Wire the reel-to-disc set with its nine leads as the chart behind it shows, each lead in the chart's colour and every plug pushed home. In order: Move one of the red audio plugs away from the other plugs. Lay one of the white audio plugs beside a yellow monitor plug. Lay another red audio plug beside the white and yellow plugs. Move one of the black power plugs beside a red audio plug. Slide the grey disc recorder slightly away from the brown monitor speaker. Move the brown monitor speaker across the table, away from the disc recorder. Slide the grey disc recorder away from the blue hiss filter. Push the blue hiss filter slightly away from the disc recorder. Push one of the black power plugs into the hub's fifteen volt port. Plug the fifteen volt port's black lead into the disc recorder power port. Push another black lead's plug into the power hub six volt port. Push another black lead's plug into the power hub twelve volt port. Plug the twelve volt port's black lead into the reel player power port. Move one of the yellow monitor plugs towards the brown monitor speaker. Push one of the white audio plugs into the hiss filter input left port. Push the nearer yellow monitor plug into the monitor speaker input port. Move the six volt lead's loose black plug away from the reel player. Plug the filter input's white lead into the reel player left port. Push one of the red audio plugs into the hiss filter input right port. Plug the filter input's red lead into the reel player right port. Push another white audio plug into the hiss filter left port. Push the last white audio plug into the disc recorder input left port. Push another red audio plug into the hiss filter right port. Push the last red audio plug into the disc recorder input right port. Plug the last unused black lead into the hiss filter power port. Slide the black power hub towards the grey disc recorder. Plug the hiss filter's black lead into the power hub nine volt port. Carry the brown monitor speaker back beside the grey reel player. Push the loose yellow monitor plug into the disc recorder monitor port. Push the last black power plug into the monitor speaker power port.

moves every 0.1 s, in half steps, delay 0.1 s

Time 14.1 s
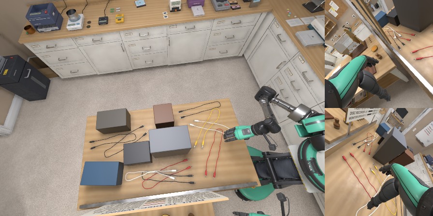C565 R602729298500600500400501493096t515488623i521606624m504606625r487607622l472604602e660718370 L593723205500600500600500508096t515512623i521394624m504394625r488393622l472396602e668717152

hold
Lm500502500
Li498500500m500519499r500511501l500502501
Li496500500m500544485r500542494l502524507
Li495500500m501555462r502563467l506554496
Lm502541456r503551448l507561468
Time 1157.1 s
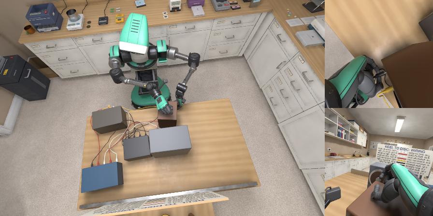C565 R507723343562566458506443418011t522529604i517568608m506543574r490540566l479539560e402725422 L507770371426562473435425506001t516465606i519444608m507455563r489457555l478458550e554736465

hold
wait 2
L500502496500498500500t504478486i506522481
L498500495500494500500t504477485i506523480
L498500490500490500500
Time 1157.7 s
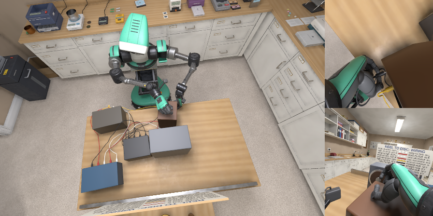C565 R507723343562566458506443418011t522529604i517568608m506543574r490540566l479539560e402725422 L506770371426562473434425505000t516465606i519444608m507455563r489457555l478458550e554736465

L499502487500492500500
L499502483500494500500
L498502481500496500500
L500500480498494501500
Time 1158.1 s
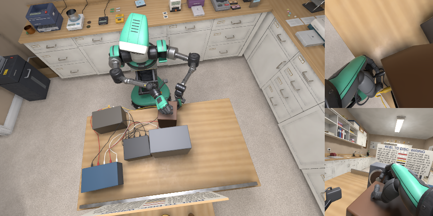C565 R507723343562566458506442419011t521530604i517568608m506543574r490540566l479539560e402725422 L506771370428562469434425502000t515465605i519444608m507455563r489457555l478458550e553735465

R511522500 L499500478498494501500
L498500475t506477485i505523482
L498502477500496500500
hold
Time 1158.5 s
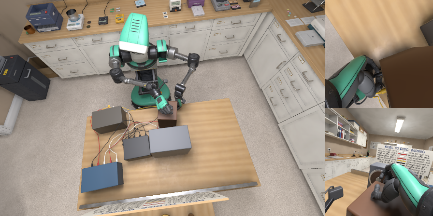C565 R507723344562566458506442419011t521530603i517568608m506543574r490540566l479539560e402725422 L506771369429562467434425500000t514464605i519444608m507455563r489457555l478458550e553735463

hold
Rt499487502
hold
R510524498t499486502i500502500 Lt507481488i505521485
Rt499485503 L500502489500504500500t503491496i502510495
Rt498485502 L502502499500508500500t500501500i500501500
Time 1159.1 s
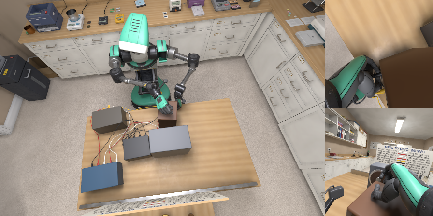C565 R507723344562566458506442419010t522530603i517568608m506543574r490540566l479539560e402725422 L506770368430562466434425499000t512464605i518444608m507455563r489457555l478458550e552735463

L502502504501508502500i500499500
Lt500502500i500499500
R511518500t496486502 Lt500502500i500499500
R511510500 L499502498500502500500t500505500i500496499
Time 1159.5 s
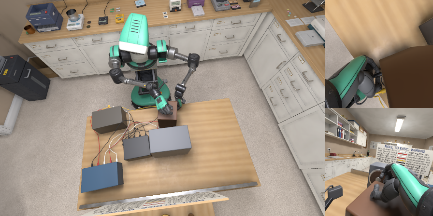C565 R506723343563566458506443418012t523530604i517570608m506543574r490540566l479539560e402725422 L506770369428562468435424502003t513466605i519441609m507455563r489457555l478458550e553736463

R511498500 L504498500t501512501i498488499m500501505r500501502l500501501
R508484503t496487501 L511492504t503512502i498488499m500501506r501502506l501502505
R497474512498502501500 L521484513t504505501i499493500m500500506r501501504l501501504
R479470522500502500500 L527476521499500498500i500499500m499500506r500501506l501501506
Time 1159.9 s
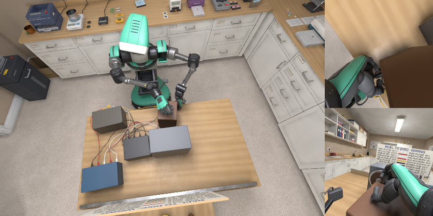C565 R508721343562566458506443418020t520521606i517570608m506543574r490540566l479539560e403724423 L507770369428562469435424502018t514476606i517431608m507456567r490458558l478459552e553736464

R456474535502504499500t499505500 L532466532499500492500m499500505r500501505
R439482544504506500500t499506500e423482490 L534458542500500485500r500501505l500501504
R428486551507506501500t499506500e417478495 L537452554500500480500t500499500m500500502r500500502l500500502e517480538
R426490554510506502500e420482498 L538452562498502477500r500500501
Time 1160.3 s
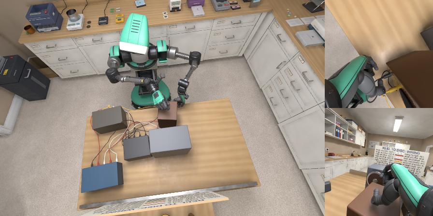C565 R498716351561567457503444417020t517522606i517570608m506543574r490540566l479539560e388720421 L514762377432566468429429502018t517476606i517430608m506456573r490460565l478461559e557733472

R425488559510506502500e418484503 L536456572497506473500
R424494560512508503500t500501500e425488509 L533470580496510471500
R421494559512508503500e427486512 L530474583493514470500
R420498561514508503500e430488515 L530476587492516471500
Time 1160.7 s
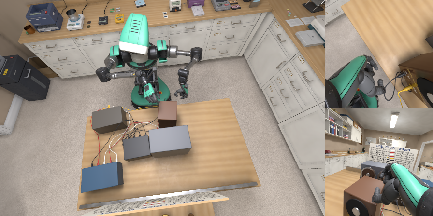C565 R484714361558570458500449414018t517524606i517570608m506543574r490540566l479539560e376718422 L521755390443576469419442506017t517476606i517430608m506456574r490460566l478461559e560732480

R417504565517510504500e431494517 L530476587490518472500
R415508566517512504500e433494521 L530478587487518471500
R413510565519514503500e434494524 L530478587487518471500
R412510567521514502500e434494529 L529478590486518473500
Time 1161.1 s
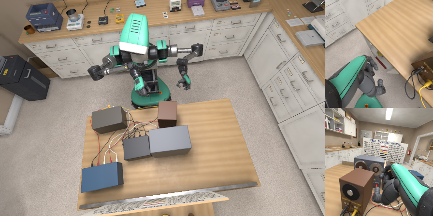C565 R464715376553575461492459409017t517524606i517570608m506543574r490540566l479539560e357716427 L528749410458585468410464523017t517476606i517430608m506456574r490460566l478461559e564738501

R410512568521512504500 L529480590486518473500
R412508567519512505500 L530478587484518474500
R412510567521514502500 L529478586484518474500
R412510567520514500500 L527478582485518476500
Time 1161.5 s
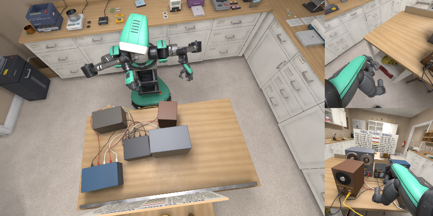C565 R447717388550580466485469406017t517524606i517570608m506543574r490540566l479539560e347716432 L534745426468587463408482535017t517476606i517430608m506456574r490460566l478461559e564745515

R411510565521512502500e437506545 L520484565488516481500
R411510565521512502500e439504551 L513488545490512487500
R412510567520512500500 L508494523e486518532
R412510567520512500500 L504498509499502498500e493502514
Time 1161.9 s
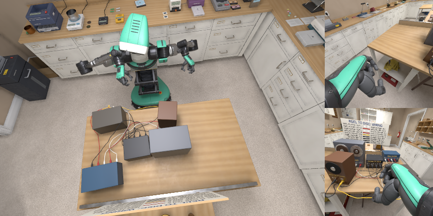C565 R426720404547584472474483405017t517524606i517570608m506543574r490540566l479539560e331719444 L539741441477587457412500547017t517476606i517430608m506456574r490460566l478461559e558756531

R414510564520512500500 Le499500507
R419510559519510498500
R436508548515508500500
R456504535511504500500
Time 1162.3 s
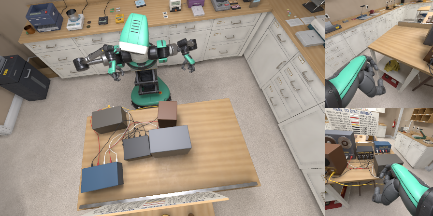C565 R411722415546586478466494406017t517524606i517570608m506543574r490540566l479539560e322723453 L539741441477587457412500547017t517476606i517430608m506456574r490460566l478461559e557756532

R479500518507502501500
hold
R500500500
hold
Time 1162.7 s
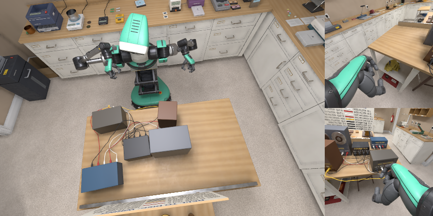C565 R405723420545587481464498407017t517524606i517570608m506543574r490540566l479539560e319724457 L539741441477587457412500547017t517476606i517430608m506456574r490460566l478461559e557756532

hold
hold
hold
L501498502
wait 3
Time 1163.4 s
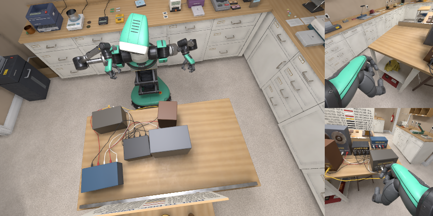C565 R405723420545587481464499407017t517524606i517570608m506543574r490540566l479539560e319724457 L540741442477587457412500547017t517476606i517430608m506456574r490460566l478461559e557756532

hold
hold
hold
hold
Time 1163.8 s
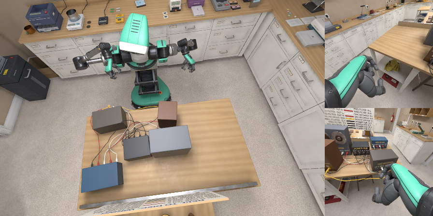C565 R405723420545587481464499407017t517524606i517570608m506543574r490540566l479539560e319724457 L540741442477587457412500547017t517476606i517430608m506456574r490460566l478461559e557756532

hold
hold
hold
hold
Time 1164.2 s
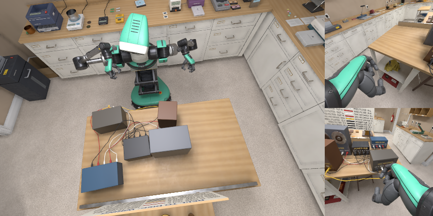C565 R405723420545587481464499407017t517524606i517570608m506543574r490540566l479539560e319724457 L540741442477587457412500547017t517476606i517430608m506456574r490460566l478461559e557756532

done
